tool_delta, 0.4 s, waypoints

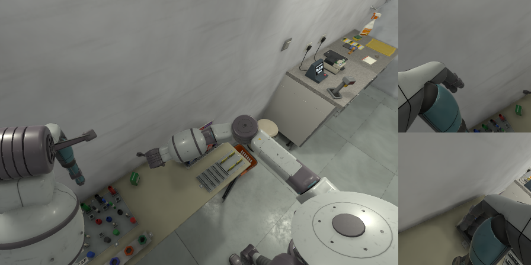R -109 1077 579, 3 100 1, 39 -2 92, 57, tips 21 19 153, 34 96 154, 9 97 154. L -315 511 261, 0 100 0, 63 0 -77, 119, tips 21 14 152, 30 -130 154, 6 -130 154. Base. Camera 1197, 7 81 59, 100 -8 0

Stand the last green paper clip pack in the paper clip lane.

R596383494499502479499t500500500m500500500 L500500500500500500500 B500500500
